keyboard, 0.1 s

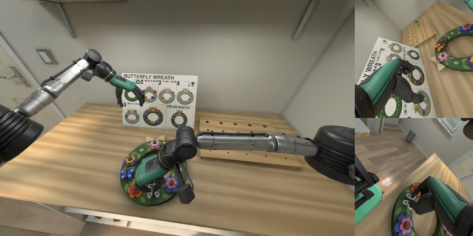R -83 416 152, 0 100 -1, -99 0 -14, 0, tips 16 37 122, 16 57 124, 6 44 65, -10 40 58, -21 40 53. L -222 305 484, 0 100 0, -100 0 -9, 78, tips 15 0 124, 21 -93 125, 4 -93 125, -12 -93 122, -27 -91 108. Base. Head 3 32. Camera 482, 0 63 78, 100 1 0

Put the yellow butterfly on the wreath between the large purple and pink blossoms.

R> z10
